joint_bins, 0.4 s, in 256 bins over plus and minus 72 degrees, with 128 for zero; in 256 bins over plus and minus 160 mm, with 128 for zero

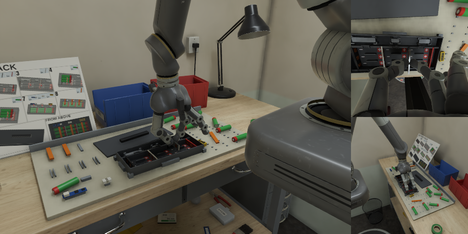R joints -46 32 -35 128 16 30 83, 468 69 71, 4 -13 -99, -13 -98 12, 0, tips 0 -13 176, 30 107 171, 0 10 179, -30 103 172. Torso joints 835. Base. Camera -79 515 436, 71 -59 -39, -64 -77 1

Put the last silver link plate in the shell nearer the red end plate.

128 129 128 128 128 128 129 0 128 128 128 128 128 128 128 128 128 128 128 128 128 128 128 128
